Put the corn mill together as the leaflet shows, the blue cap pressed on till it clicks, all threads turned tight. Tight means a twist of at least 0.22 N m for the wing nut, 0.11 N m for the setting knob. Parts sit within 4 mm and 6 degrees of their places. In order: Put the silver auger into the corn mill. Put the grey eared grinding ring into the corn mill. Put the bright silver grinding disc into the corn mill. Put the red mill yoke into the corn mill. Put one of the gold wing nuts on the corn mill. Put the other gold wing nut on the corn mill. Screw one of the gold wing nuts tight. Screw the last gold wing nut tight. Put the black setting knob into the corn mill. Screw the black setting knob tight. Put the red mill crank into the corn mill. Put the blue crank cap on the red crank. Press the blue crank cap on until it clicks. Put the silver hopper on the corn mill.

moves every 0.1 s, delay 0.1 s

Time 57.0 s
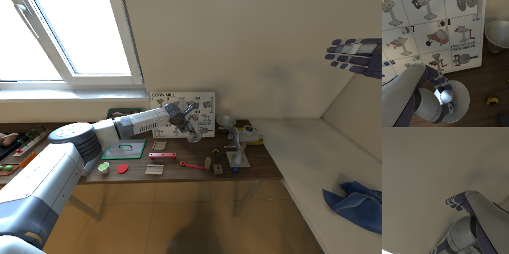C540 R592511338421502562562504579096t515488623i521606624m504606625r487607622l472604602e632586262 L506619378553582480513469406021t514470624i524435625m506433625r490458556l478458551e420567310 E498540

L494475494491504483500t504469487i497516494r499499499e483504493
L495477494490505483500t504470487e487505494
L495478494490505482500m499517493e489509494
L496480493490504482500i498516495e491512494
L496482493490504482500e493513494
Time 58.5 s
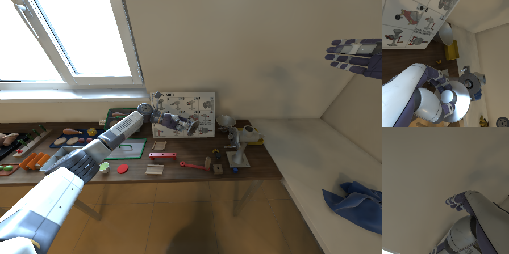C540 R592511338421502562562504579096t515488623i521606624m504606625r487607622l472604602e633587262 L502596366582495443451443434021t515471624i525435625m507433625r490457556l478458551e415588302 E498540

L499502492490504482500
L498503492490504482500t506469487
L499505492490505482500
L499506492491504483500
L500505493492504486500i497516494
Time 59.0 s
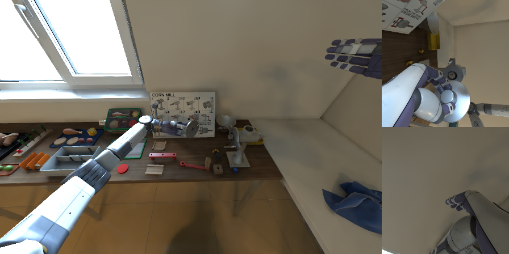C540 R592511338421502562562504579096t515488623i521606624m504606625r487607622l472604602e633587262 L500597363571462441431451447021t516471624i525435625m507433625r490457556l478458551e423598299 E498540

L499504495494503490500
L499502497497501494500
Lt505468486m499518492
hold
hold
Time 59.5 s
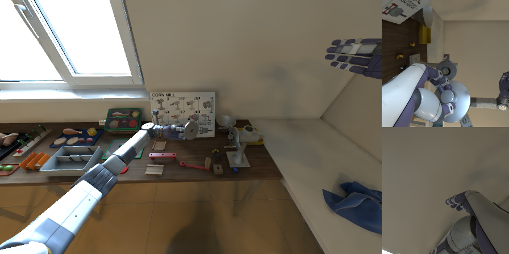C540 R592511338421502562562504579096t515488623i521606624m504606625r487607622l472604602e633587262 L500598361566452442425456451021t516471624i524435625m507433625r490457556l478458551e426601298 E498540

L504499499497502504500
L507500499494503508500
L510501498491503512500
L511502498489503514500
L512502497488503516500
L513501498488502516500
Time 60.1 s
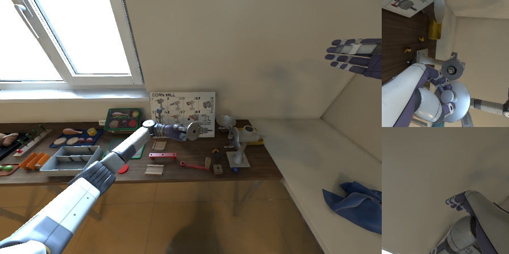C540 R592511338421502562562504579096t515488623i521606624m504606625r487607622l472604602e633587262 L504599361571457445432438462021t516471624i524435625m507433625r490457556l478458551e424597300 E498540

L514502498489500517500
L514502498489498517500
L515502497490496517500
L515501497490495516500
L515501496491493516500
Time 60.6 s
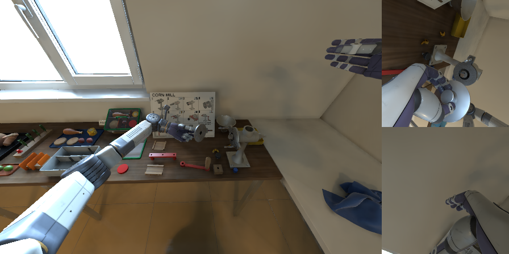C540 R592511338421502562562504579096t515488623i521606624m504606625r487607622l472604602e632587262 L511601360583469454454415474021t516471624i525435625m507433625r490457556l478458551e420591302 E498540

L516501496491491516500t506467486i497517494m498518492
L517502496492489515500
L517502497493487514500
L517502496494485512500
L517502495495483510500
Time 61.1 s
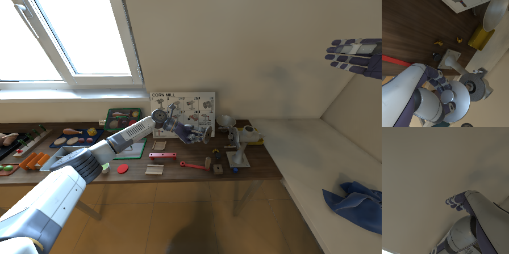C540 R592511338421502562562504579096t515488623i521606624m504606625r487607622l472604602e632587262 L520603359595487473482403481021t517470624i524434625m505434624r490457556l478458551e415584303 E498540

L518503495496482507500
L518504495496481505500
L518504495497480503500t503467486m501517493
L519503495497480501500
L523503495498482499500e508481509
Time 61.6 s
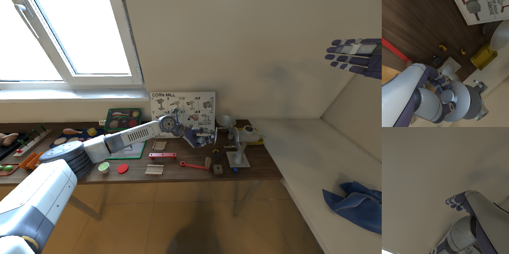C540 R592511338421502562562504579096t515488623i521606624m504606625r487607622l472604602e632587262 L529605358600496505497401484021t517470624i525434625m506433625r490457556l478458551e413577305 E498540

L525502496499485497500e516485511
L523501498t503468486e516491509
L518500499499496499500
L509499501
Lt503469487
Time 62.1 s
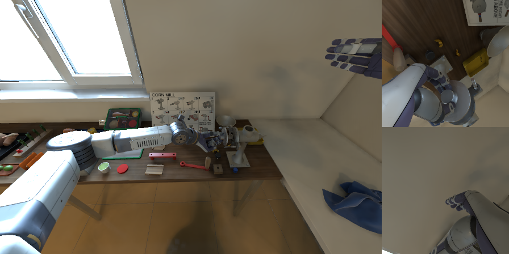C540 R592511338421502562562505579096t515488623i521606624m504606625r487607622l472604602e632586262 L539606358597494522498401485021t517470624i525434625m506433625r490457556l478458551e419572309 E498540

hold
hold
hold
L504500500501502500500
L508500499501503500500
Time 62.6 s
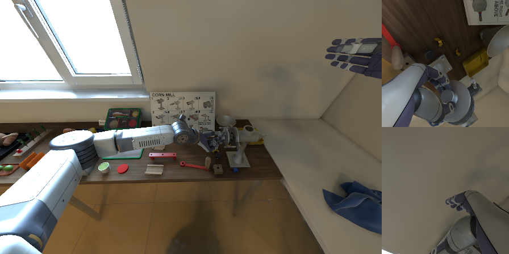C540 R592511338421502562562504579096t515488623i521606624m504606625r487607622l472604602e633586262 L540606358597495522498401485021t517470624i525434625m506433625r490457556l478458551e420572309 E498540

L509500499
L508500500500501500500
L507500500
L507499500
L507499500
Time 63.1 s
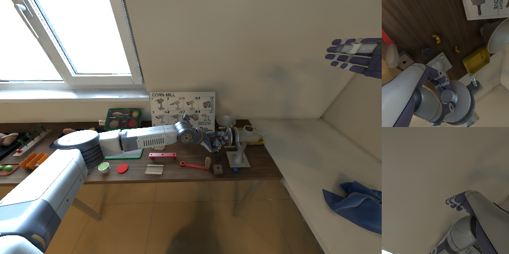C540 R592511338421502562562504579096t515488623i521606624m504606625r487607622l472604602e633586262 L544606358598495519498401485021t517470624i525434625m506433625r490457556l478458551e423573310 E498540

L507499500
L506499499t502469487
L504499499
hold
L501499500
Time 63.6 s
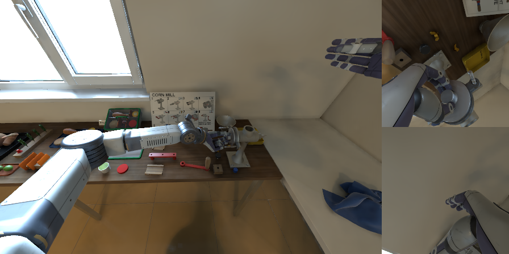C540 R592511338421502562562504579096t515488623i521606624m504606625r487607622l472604602e633586262 L546606358598495520498401485021t516470624i525435625m506433625r490457556l478458551e425573311 E498540

hold
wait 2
Lt501484495i498509497m500509497
L501500499t501500500i500501500m500501500
Lt500502500i500498500m500498500
Lt500504500i500496500m500496500
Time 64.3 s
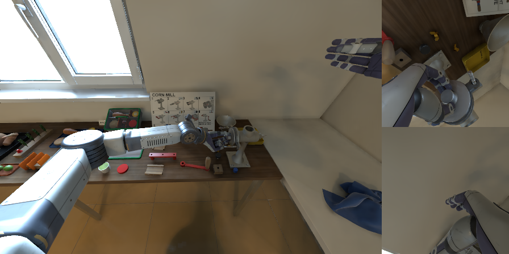C540 R592511338421502562562504579096t515488623i521606624m504606625r487607622l472604602e633586262 L547606358598495520497401485025t516472624i525433625m506431625r490457556l478458551e426573311 E498540

Lt500512500i500490500m500490500r500501502l500501501
Lt500512500i499488500m500488500r501503503l501503503
Lt500508500i499494500m500488500r500502506l500501504
Lm500492500r500501504l500501503
L496501500l500500502
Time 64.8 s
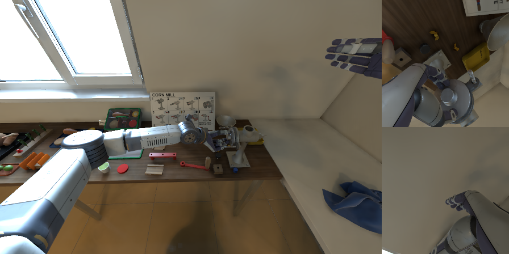C540 R592511338421502562562504579096t515488623i521606624m504606625r487607622l472604602e633586262 L547606358598494519497401485049t515484624i524422625m507417625r490460561l478460555e426573311 E498540

L487500500i500501500r500500502l500500503e490497498
L477501500502502502500m500504500r500500502e482494496
L468503501505505506500m500506500r500500502l501500502
L467506502507509510500m500506500r500500502l501500502
L470508503508511513500r500500502
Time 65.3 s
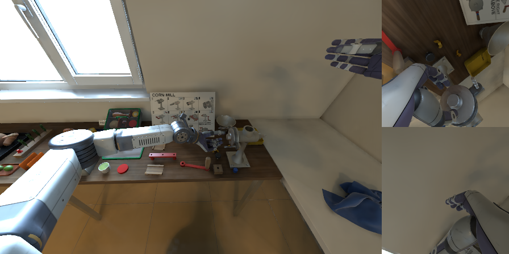C540 R592511338421502562562504579096t515488623i521606624m504606625r487607622l472604602e633587262 L536608358599501513503402480047t515484624i524422625m506421625r490460564l478460558e417571309 E498540

L474508503509512514500r500500502
L475508503510511514500l500501501
L475508502510511514500
L475508502510512514500
L475508502509512514500
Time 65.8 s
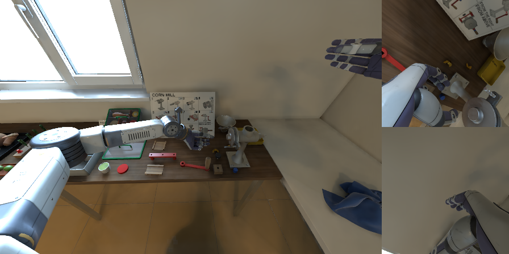C540 R592511338421502562562504579096t515488623i521606624m504606625r487607622l472604602e633587262 L523613358597524496520410462046t515484624i524422625m506423625r490460566l478461560e412567307 E498540

L476507503509511514500
L476508503510511514500e494486499
L477508502510512514500
L476508502510512514500
L476508502509511514500
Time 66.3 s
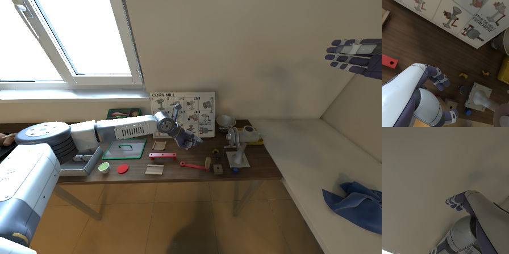C540 R592511338421502562562504579096t515488623i521606624m504606625r487607622l472604602e632587262 L510618359586547483530424442046t515484624i524422625m506423625r490460566l478461560e409562306 E498540

L476508502509511514500
L477508501510511514500
L477507501510512513500
L477508501510512514500
L477508501509511514500e497489499
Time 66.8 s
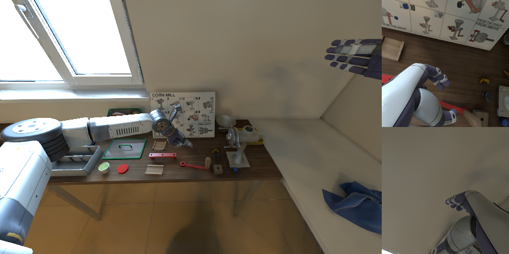C540 R592511338421502562562504579096t515488623i521606624m504606625r487607622l472604602e632587262 L498622359569569477533443425046t515484624i524422625m506423625r490460566l478461560e406558305 E498540

L477508501510511514500e497488499
L477508501510511514500
L477509501510511514500
L477509501509511514500
L477509500509512514500
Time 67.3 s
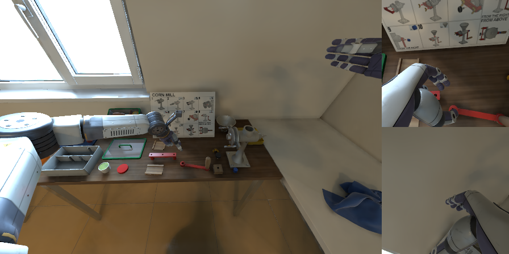C540 R592511338421502562562504579096t515488623i521606624m504606625r487607622l472604602e633586262 L485627360546587480528464411046t515484624i524422625m506423625r490460566l478461560e403553304 E498540

L478509500509512514500
L478509500510512513500
L477509500510511513500
L477509500510511514500e494494496
L477509500509511514500e496493497
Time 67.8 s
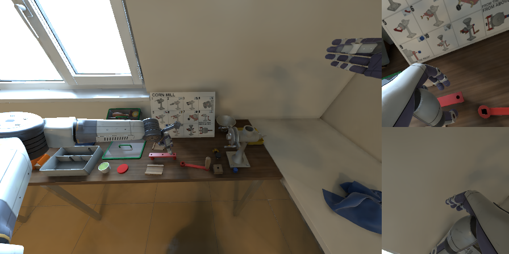C540 R592511338421502562562504579096t515488623i521606624m504606625r487607622l472604602e633586262 L473632360521597488516485402046t515484624i524423625m506423625r490460566l478461560e400551302 E498540

L477509499509511514500
L479509499509510512500
L484507499507508510500
L490505500505506507500
hold
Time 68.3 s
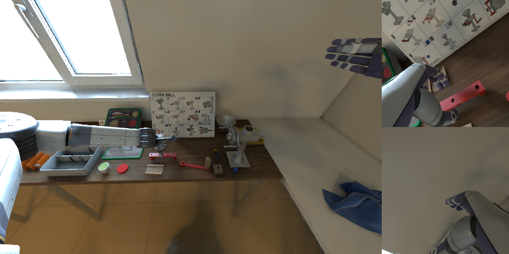C540 R592511338421502562562504579096t515488623i521606624m504606625r487607622l472604602e633586262 L463636360501600500502500400046t515484624i524423625m506423625r490460566l478461560e398550300 E498540

hold
L500500500
hold
L499501500
L500509501
L500517501499499499500
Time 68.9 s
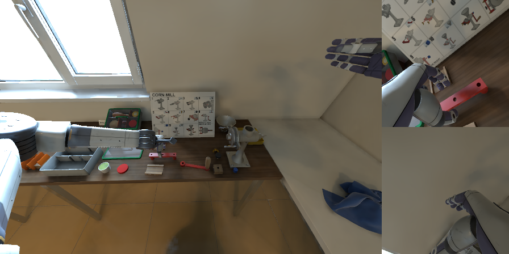C540 R592511338421502562562504579096t515488623i521606624m504606625r487607622l472604602e633586262 L463636361500600500501500400046t515484624i524423625m506423625r490460566l478461560e397551300 E498540

L501520500
L501518500
L500511500
L500505500
hold
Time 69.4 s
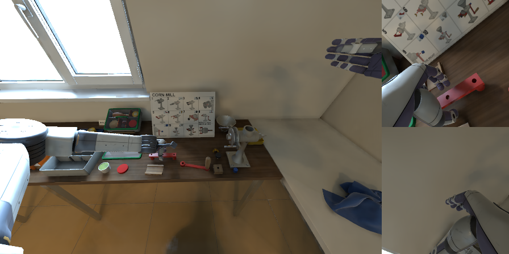C540 R592511338421502562562504579096t515488623i521606624m504606625r487607622l472604602e633586262 L463644361501600499502499400046t515484624i524423625m506423625r490460566l478461560e398556301 E498540

hold
hold
Lt500489500i500512500m500511500
hold
Lt499489500i500512500m500511500
Lt499490500m500504500
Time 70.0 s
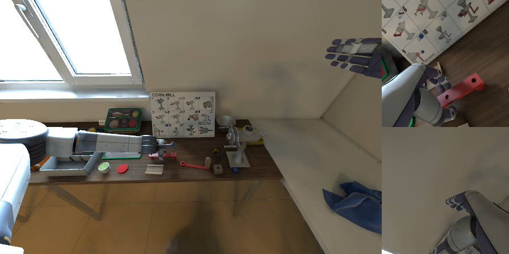C540 R592511338421502562562504579096t515488623i521606624m504606625r487607622l472604602e633586262 L463644361501600499502499400027t515475624i524433625m506432625r490460566l478461560e398556301 E498540

Lt500498500i499501500m500504500
Lt500501500i499502500m500501500
Lt502485495i498510497m499508497r500499498l501499498
Lt504468487i498518493m499515493r500500497
Lt505460480i497522491m499519491r500500497l501500497
Lt505462482i497520492m499517492r500500497l501500497
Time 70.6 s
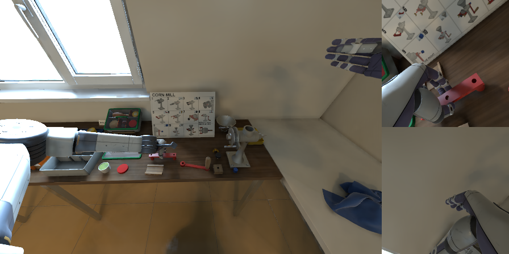C540 R592511338421502562562504579096t515488623i521606624m504606625r487607622l472604602e633586262 L463644361501600499502499400018t515470624i524438625m506437624r490460564l479460558e398556301 E498540

L500496500t505462482i496521492m499518492r500500497
L500490500t504464483i497520492r500500497l500500498e499491500
L501481500t504467485i498519493m499516493r500500497l500500498e499487499
L504474500498498498500t503470487i498518493m499515493l500500498e499483499
L508473500495495495500t503472489i497516494m499514494r500499497l500499498e501484500
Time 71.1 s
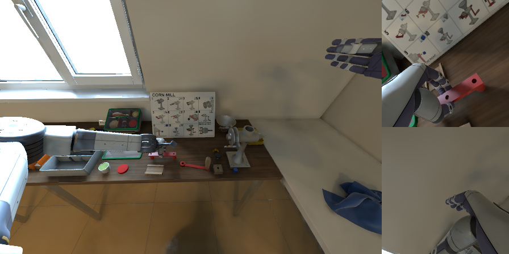C540 R592511338421502562562504579096t515488623i521606624m504606625r487607622l472604602e633586262 L463640360501600499502499400018t515470624i525437625m506437625r490460559l479460554e398552300 E498540

L513478501492491491500t503475490i497515495m500513494l500499498
L516487501489489489500t503476491i497514495m500512495
L518489501488488488500t503477492i497513496m500511495r500499499l500499499
L518490501488489488500l500499499
L518490500489489488500r499499499
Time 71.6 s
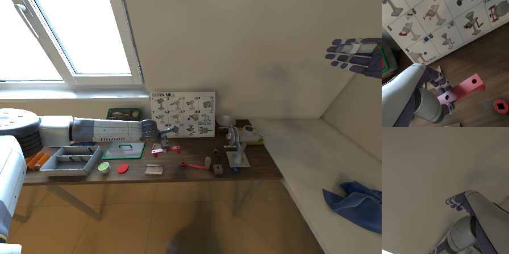C540 R592511338421502562562504579096t515488623i521606624m504606625r487607622l472604602e633586262 L471631360518597485516482403018t515470624i524437626m506437625r490459557l478459552e400549302 E498540

L517490500489488488500r499498499
L517491500489488488500
L517491500489488488500t503475491i498514495m499512495
L517491500488488488500
L517490499488488488500
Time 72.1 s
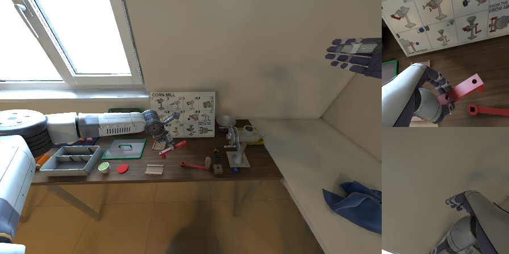C540 R592511338421502562562504579096t515488623i521606624m504606625r487607622l472604602e633586262 L481626360542587473529459413018t515470624i524437626m506437625r490457556l478458551e403552304 E498540

L517490499489489488500t503474490i498515495e505503503
L517491499489489488500
L517492499489488488500
L517492499488488488500
L517491499488488488500
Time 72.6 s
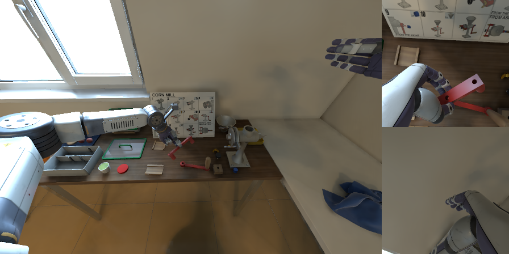C540 R592511338421502562562504579096t515488623i521606624m504606625r487607622l472604602e633586262 L490622359564570468534437430018t514470624i524437626m506437625r490457556l478458551e405555305 E498540

L518491499488488488500
L518491499489488488500
L518492498489489488500
L518492498489489488500
L518492498488488488500
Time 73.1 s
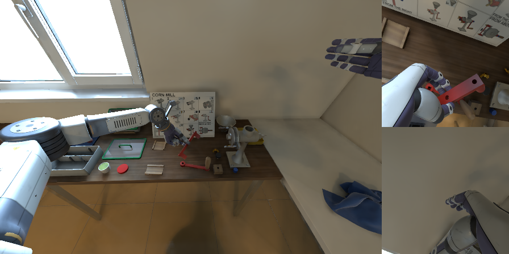C540 R592511338421502562562504579096t515488623i521606624m504606625r487607622l472604602e633586262 L500617359582549471531418451018t514470624i524437626m506437625r490457556l478458551e406560305 E498540

L518492498488488488500
L518491498489488488500e501505500
L518492497489489488500
L518491497489489488500
L519492497488488488500
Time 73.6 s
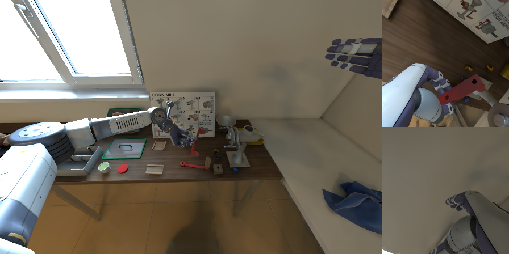C540 R592511338421502562562504579096t515488623i521606624m504606625r487607622l472604602e633586262 L509612358595526482521406474018t514470624i524437626m506437625r490457556l478458551e407563305 E498540

L519492497489488488500
L519492497489489488500
L521492497490490489500
L525493497490491490500
L525495498493493493500
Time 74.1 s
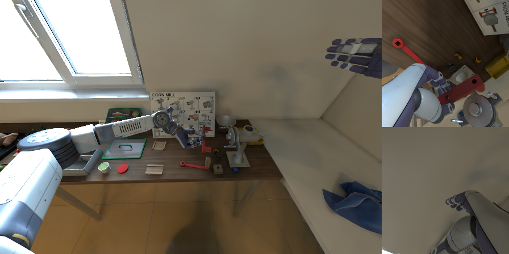C540 R592511338421502562562504579096t515488623i521606624m504606625r487607622l472604602e633586262 L520607358600504498504400495018t514470624i524437626m506437625r490457556l478458551e410568306 E498540

L521498499
L514498500
L507499500t503475491
hold
hold
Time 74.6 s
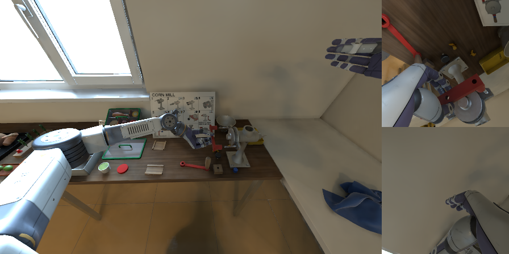C540 R592511338421502562562504579096t515488623i521606624m504606625r487607622l472604602e633586262 L527606357600500503500400500018t514470624i524437626m506437625r490457556l478458551e413569307 E498540

L499500500
hold
hold
L503500501498499501500
L505501501497498502500
hold
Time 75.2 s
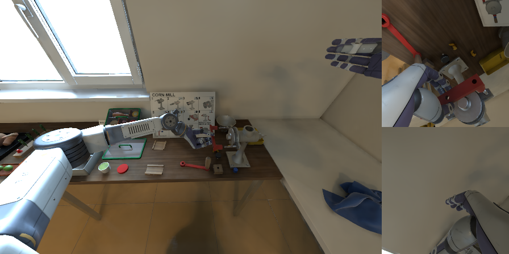C540 R592511338421502562562504579096t515488623i521606624m504606625r487607622l472604602e633586262 L528606358600501504501400502018t514470624i524437626m506437625r490457556l478458551e415568308 E498540

L502500500
L502499500
L503499500
L504500500
L505500500
